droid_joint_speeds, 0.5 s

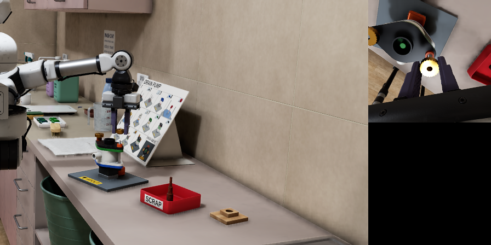R joints -79 110 71 105 65 101 -83, 650 163 1092, 0 0 -100, 77 -63 0, 28. Torso joints 615. Base. Camera -60 -1390 1434, 51 84 -18, 86 -51 6

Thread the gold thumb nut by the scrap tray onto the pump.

[-0.01, -0.06, 0.07, 0.07, 0.06, -0.07, -0.02, 1.00, 0.000, 0.000, 0.000, 0.000]
